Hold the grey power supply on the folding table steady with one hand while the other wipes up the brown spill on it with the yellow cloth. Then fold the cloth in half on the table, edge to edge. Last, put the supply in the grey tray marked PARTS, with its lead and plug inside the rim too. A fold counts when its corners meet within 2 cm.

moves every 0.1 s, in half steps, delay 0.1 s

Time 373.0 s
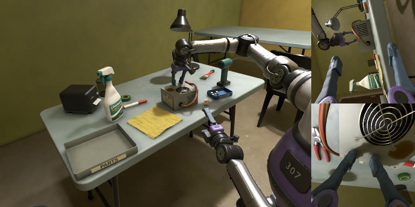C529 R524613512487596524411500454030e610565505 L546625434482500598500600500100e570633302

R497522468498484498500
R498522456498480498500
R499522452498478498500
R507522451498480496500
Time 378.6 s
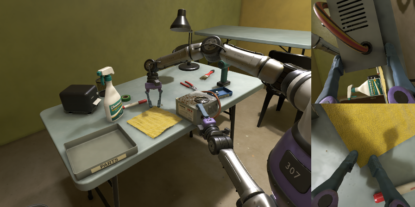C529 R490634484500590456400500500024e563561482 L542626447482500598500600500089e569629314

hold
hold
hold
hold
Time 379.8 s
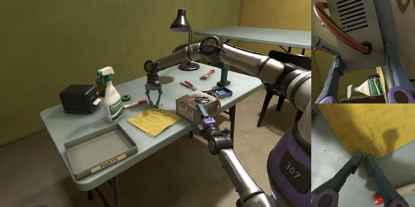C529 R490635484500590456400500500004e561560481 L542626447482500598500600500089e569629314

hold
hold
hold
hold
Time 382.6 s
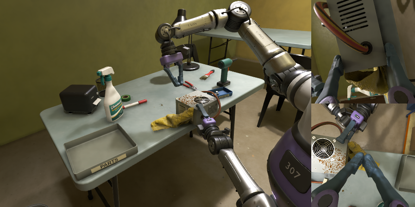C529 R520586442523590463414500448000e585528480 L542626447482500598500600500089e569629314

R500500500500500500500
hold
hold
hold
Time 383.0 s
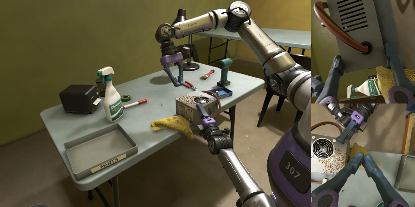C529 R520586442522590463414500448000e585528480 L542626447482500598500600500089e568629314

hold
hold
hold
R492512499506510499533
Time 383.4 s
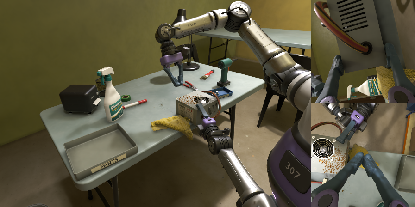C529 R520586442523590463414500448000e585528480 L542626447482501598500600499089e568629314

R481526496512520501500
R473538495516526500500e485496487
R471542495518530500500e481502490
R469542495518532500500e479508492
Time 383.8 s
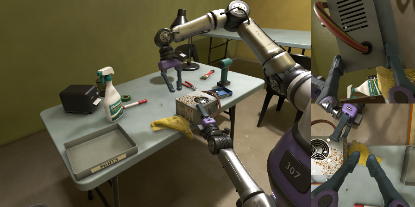C529 R515592442517593468407504462029e583527478 L542626447482501598500600499089e568628314

R469542493518532500500e478514496
R469542493520532502500e474518499
R471542495520532502500e474520497
R471542495518532502500e471520493
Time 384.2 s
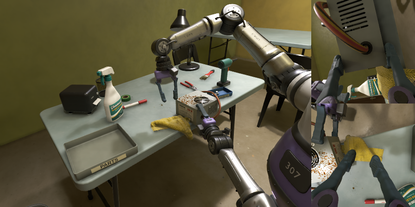C529 R509602440511597479401508487033e577529477 L542626447482501598500600499089e569628314

R469542495518532500500e467520489
R469540495518532500500e464516484
R471542495520532502500e466516481
R471542495520532502500e464520480
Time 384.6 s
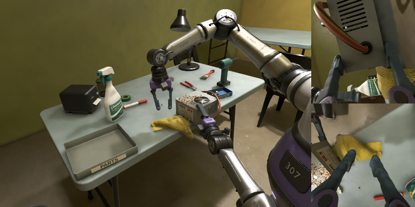C529 R502611439507599491401508513033e570534474 L542626447482501598500600499089e569629314

R471542495518532500500e462524478
R471540495518532500500e461522474
R471540495518530502500e461524472
R475536494518526502500e465520469
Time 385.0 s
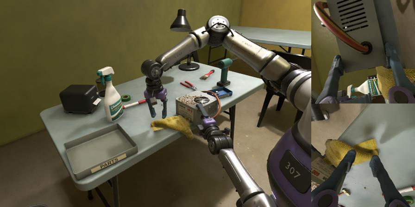C529 R496620438506600505407504537033e562538469 L542626447482501598500600499089e569629314

R479530496514522501500e471518475
R488516499508514501500e485512487
R496506500e496504496
hold
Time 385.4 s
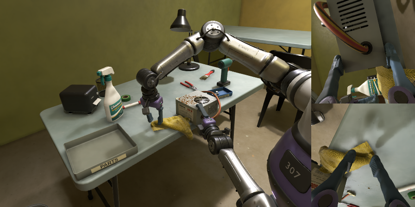C529 R492626437507599513413500550033e555542464 L542626447482501598500600499089e569628314

hold
R502512500498496500500
R502526500500492500500
R502532500500488500500
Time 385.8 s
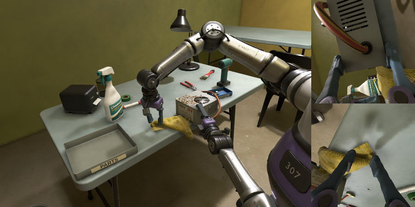C529 R492627437507599512412500548033e555543464 L542626447482501598500600499089e568628314

R502532500500488500500
R504532500500490500500
R504528500500490500500
R502516500
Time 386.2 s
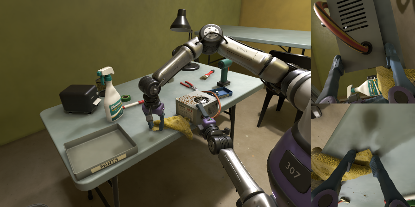C529 R493634437506599513408500540033e554545464 L542626447482501598500600499089e568628314

hold
hold
R500506500500500498490
R500506500500500498490
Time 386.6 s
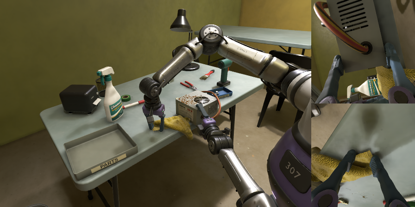C529 R493635437505599513408499539033e554546464 L542626447482501598500600499089e568628314

R500506500500500500490
hold
R502504502500500498490
R502504502500500498490
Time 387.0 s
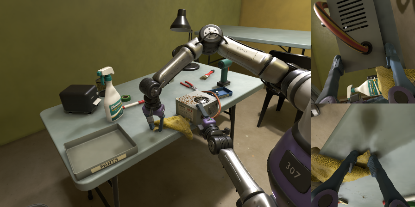C529 R493635437505599513408499539018e554546464 L542626447482501598500600499089e568628314

R502502500498500498493
R502502500498500500494
R500502500500500500495
hold
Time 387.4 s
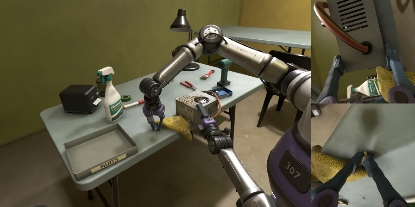C529 R493636437505599513408500538003e554546464 L542626447482501598500600499089e568628314

hold
hold
hold
hold
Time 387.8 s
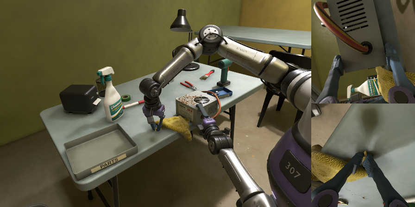C529 R493636437505599513408500538002e554546464 L542626447482501598500600499089e568628314

hold
hold
hold
hold
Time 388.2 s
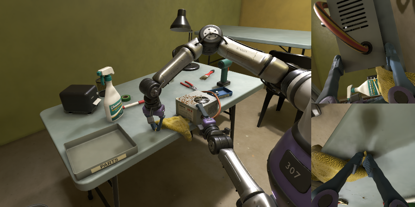C529 R493636437505599513408500538002e554546464 L542626447482501598500600499089e568628314

hold
hold
hold
hold
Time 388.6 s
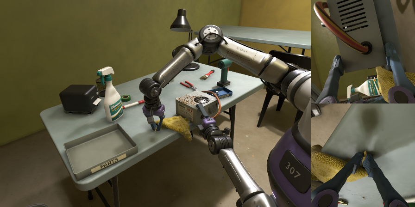C529 R493636437505599513408500538002e554546464 L542626447482501598500600499089e568628314

hold
hold
hold
hold
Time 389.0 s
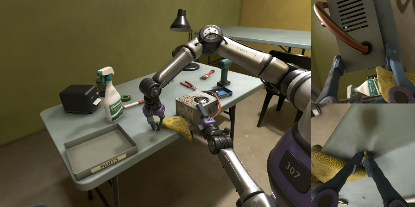C529 R493636437505599513408500538002e554546464 L542626447482501598500600499089e568628314

hold
hold
hold
hold
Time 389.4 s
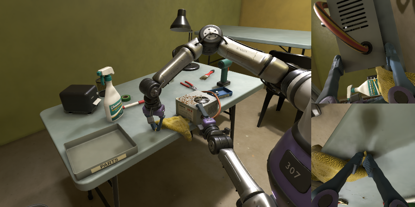C529 R493636437505599513408500538002e554546464 L542626447482501598500600499089e568628314

hold
hold
hold
hold
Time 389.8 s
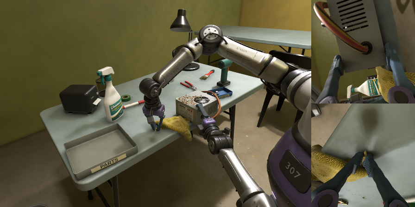C529 R493636437505599513408500538002e554546464 L542626447482501598500600499089e568628314

hold
hold
hold
hold
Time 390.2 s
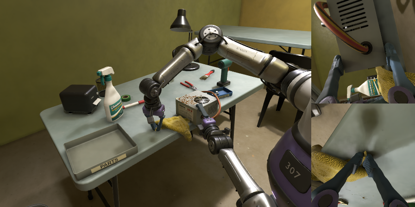C529 R493636437505599513408500538002e554546464 L542626447482501598500600499089e568628314

hold
hold
hold
hold
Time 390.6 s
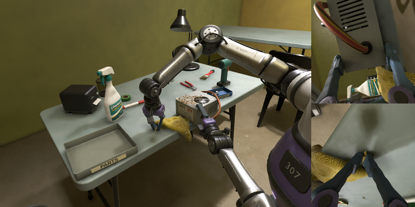C529 R493636437505599513408500538002e554546464 L542626447482501598500600499089e568628314

hold
hold
hold
hold
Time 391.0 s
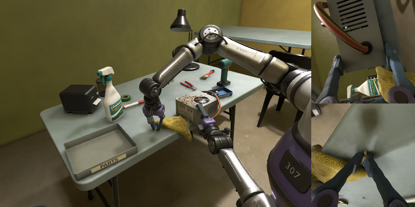C529 R493636437505599513408500538002e554546464 L542626447482501598500600499089e568628314

hold
hold
hold
hold
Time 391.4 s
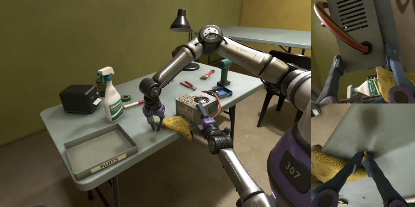C529 R493636437505599513408500538002e554546464 L542626447482501598500600499089e568628314

hold
hold
hold
hold
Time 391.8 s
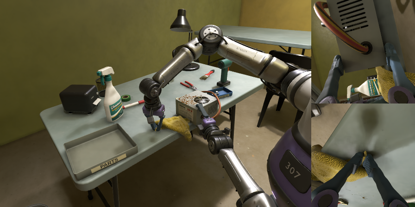C529 R493636437505599513408500538002e554546464 L542626447482501598500600499089e568628314

hold
hold
hold
hold
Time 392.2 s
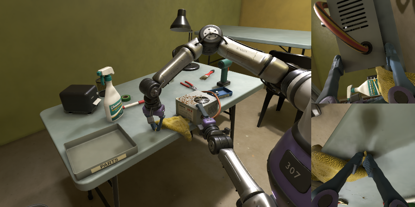C529 R493636437505599513408500538002e554546464 L542626447482501598500600499089e568628314

hold
hold
hold
hold
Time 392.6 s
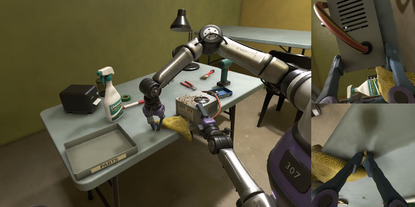C529 R493636437505599513408500538002e554546464 L542626447482501598500600499089e568628314

hold
hold
hold
hold
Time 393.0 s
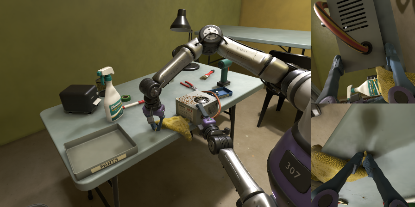C529 R493636437505599513408500538002e554546464 L542626447482501598500600499089e568628314

hold
hold
hold
hold
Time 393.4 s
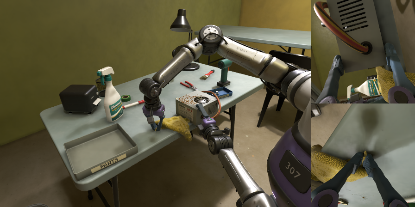C529 R493636437505599513408500538002e554546464 L542626447482501598500600499089e568628314

R498484502
R496468504
R495460507
R495458509498496500500
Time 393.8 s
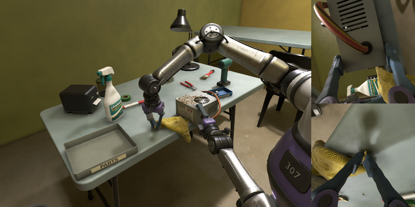C529 R492631438505599513408500538002e554545464 L542626447482501598500600499089e568628314

R495448511496486500500
R495436513492478501500
R495430515490474501500
R496430519490472503500
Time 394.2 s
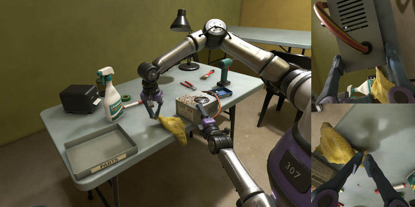C529 R491619440503600509404501527002e558541467 L542626447482501598500600499089e568628314

R496428519492472503500e524494524
R500428518492472501500
R506430519492472501500
R514430519494470501500
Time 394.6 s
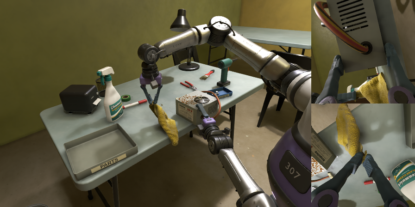C529 R491603444500600502400500506002e564539472 L542626447482501598500600499089e568629314

R522434520496470500500
R526436521500470498500
R532438523500470498500
R536438522500470500500
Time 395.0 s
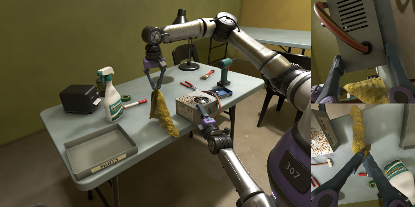C529 R496588449500600500402500483002e570536476 L542626447482501598500600499089e568629314

R538440522500470500500
R536442522502472500500
R532448519502474498500e522498516
R526458516500478498500e515500511
